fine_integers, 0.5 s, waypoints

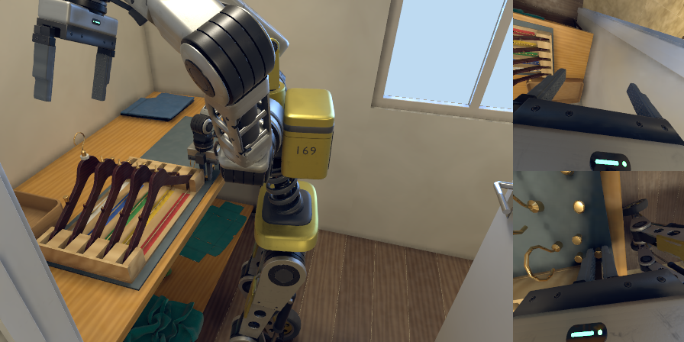R 265 -276 407, 0 0 -100, -98 19 0, 13. L 302 305 957, 19 35 -92, 12 92 37, 110. Base. Camera -26 798 1166, 8 -83 -56, -99 -10 0
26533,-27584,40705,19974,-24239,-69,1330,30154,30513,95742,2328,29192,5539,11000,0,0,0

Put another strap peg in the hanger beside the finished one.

27134,-26875,47808,19986,-24251,-55,0,30157,30517,95743,2328,29195,5539,11000,-8,6,3
